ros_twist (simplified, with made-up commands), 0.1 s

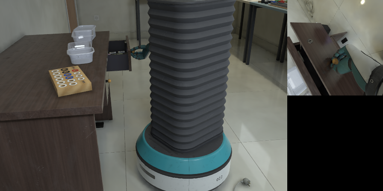R -24 -525 636, 85 -53 1, -26 -43 -87, 7, tips 16 35 123, 22 59 125, 4 56 124, -12 54 122, -27 56 109. Base. Camera 977 961 1141, -53 -73 -42, -80 60 -3

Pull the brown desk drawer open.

twist: {linear: {x: -0.090, y: 0.057, z: -0.001}, angular: {x: 0.00, y: 0.00, z: 0.00}}
gripper: {position: 0.000}
thumb: {thumb_x: 0.000, thumb_y: 0.000, thumb_z: 0.000}
index: {index_x: 0.000, index_y: 0.000, index_z: 0.000}
middle: {middle_x: 0.000, middle_y: 0.000, middle_z: 0.000}
ring: {ring_x: 0.000, ring_y: 0.000, ring_z: 0.000}
little: {little_x: 0.000, little_y: 0.000, little_z: 0.000}
cmd_vel: {linear: {x: 0.000, y: 0.000}, angular: {z: 0.00}}
